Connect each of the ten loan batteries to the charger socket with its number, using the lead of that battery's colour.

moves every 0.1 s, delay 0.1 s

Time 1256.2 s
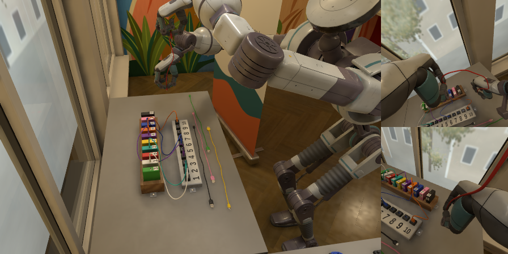C538 R470680556506593464404495471000t522547634i527567637m509555580e573663657 L480612529496600507598503518000t524455633i528433636m509444578e544588421

R495485489500503500500 L507539464505498501500e508530453
R495484488500504500500 L507539463505498501500e511529454
R495484487500504500500 L507539463505498502500
R494485486500504500500m500501499 L507539463505498502500
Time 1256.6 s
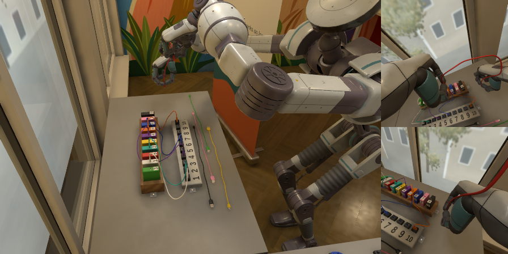C538 R468673552505593464403495476000t522547634i527567637m509555579e568664653 L484629514493599514598504522000t524455633i528433636m509444578e549601401

R493486486500504500500 L507539464505498501500
R493487485500505500500 L507540464505497501500e521530458
R493488484500505501500 L507541466505497501500e522529462
R493489483500505501500 L507542468505498501500e524530463
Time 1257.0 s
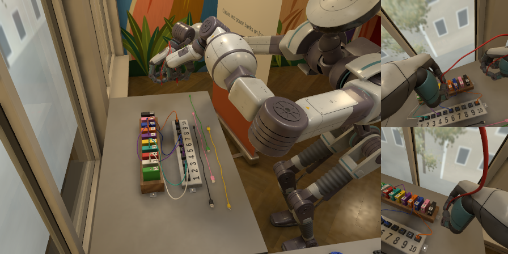C538 R465668546502593463402495482000t522547634i527567637m509556579e561665647 L487646499490597521597505526000t524455633i528433636m509444578e557614384

R492489484500506501500 L506543470504498501500e524532466
R493491484500506500500 L505546471504498501500e525530469
R493492484500506500500 L504547474504498502500
R494493485500505500500 L504547476503499502500
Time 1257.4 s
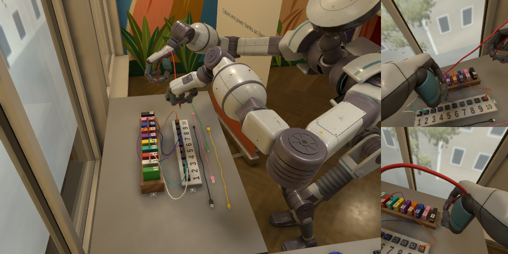C538 R462663539498593463401495491000t522547634i527567637m509556579e554664641 L489664487487595527596505529000t524455633i528433636m509444578e568627371

R494496486500505500500 L505549478503499501500e522530481
R494495488500505501500 L504548480503499501500e522526482
R495497489500504501500 L504547483503499501500e520525486
R496496491500503500500 L503542485502499501500e518523488
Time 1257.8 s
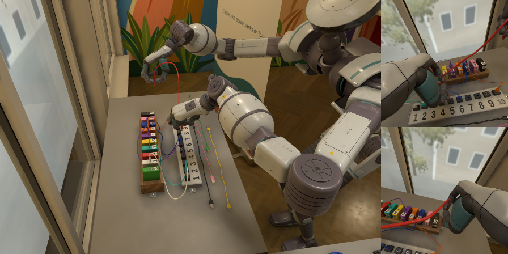C538 R459661533495593463400494498000t522547634i527567637m509556579e550665635 L491685478485594531595505530000t524455633i528433636m509444578e577639364

R497498493500503500500 L503534488502499501500e514517492
R498499494 L502524491
L501511496
Lt504476486i505523484
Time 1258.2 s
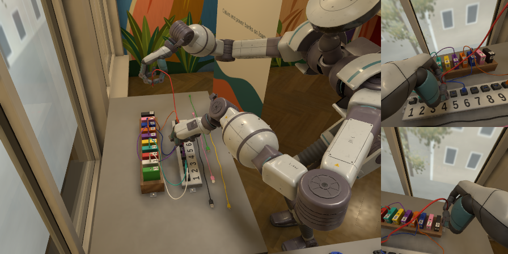C538 R458660530494593463400494501000t522547634i527567637m509556579e547665633 L492697474483593533595506531000t524455633i528433636m509444578e582645361

hold
hold
hold
hold
